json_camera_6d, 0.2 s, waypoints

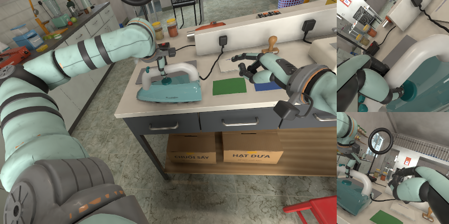R 173 -75 373, -33 19 92, -9 -98 17, 0, tips 28 65 79, 24 93 102, 4 34 54. L -14 -141 585, 23 66 71, -9 74 -66, 4, tips 13 -29 103, 17 -47 104, 3 -44 104. Camera 428, -23 -67 -71
{"right": {"position": [0.173, -0.075, 0.373], "rotation": [-0.940, 0.028, -0.341, -0.090, -0.982, 0.168], "gripper": 0.000, "thumb": [0.028, 0.065, 0.079], "index": [0.024, 0.093, 0.102], "middle": [0.004, 0.034, 0.054]}, "left": {"position": [-0.014, -0.141, 0.585], "rotation": [0.969, -0.088, -0.231, -0.091, 0.743, -0.663], "gripper": 0.004, "thumb": [0.013, -0.029, 0.103], "index": [0.017, -0.047, 0.104], "middle": [0.003, -0.044, 0.104]}}

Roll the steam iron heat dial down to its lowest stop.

{"right": {"position": [0.173, -0.075, 0.373], "rotation": [-0.940, 0.028, -0.341, -0.091, -0.982, 0.168], "gripper": 0.000, "thumb": [0.028, 0.065, 0.079], "index": [0.024, 0.093, 0.102], "middle": [0.004, 0.034, 0.054]}, "left": {"position": [-0.014, -0.143, 0.584], "rotation": [0.969, -0.088, -0.232, -0.091, 0.743, -0.663], "gripper": 0.000, "thumb": [0.018, -0.064, 0.084], "index": [0.016, -0.023, 0.091], "middle": [0.005, -0.033, 0.097]}}
